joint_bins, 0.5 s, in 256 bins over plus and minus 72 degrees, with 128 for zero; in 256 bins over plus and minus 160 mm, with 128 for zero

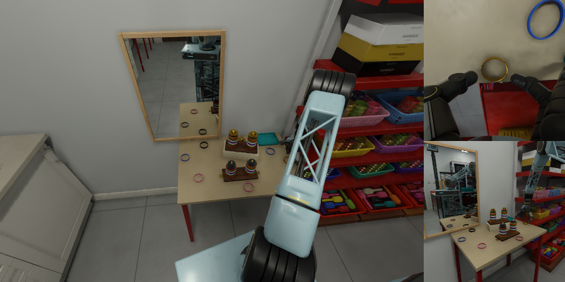R joints 46 58 -3 86 5 35 -32, 565 -558 42, 1 0 -100, 94 -34 1, 59, tips 0 -42 166, 30 123 158, 0 40 168, -30 125 157. Torso joints 542. Base. Camera 16 176 955, 66 -24 -71, -34 -94 0

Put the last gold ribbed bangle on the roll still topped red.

128 132 128 126 128 125 128 99 128 128 128 128 128 128 128 128 128 128 128 128 128 128 128 128
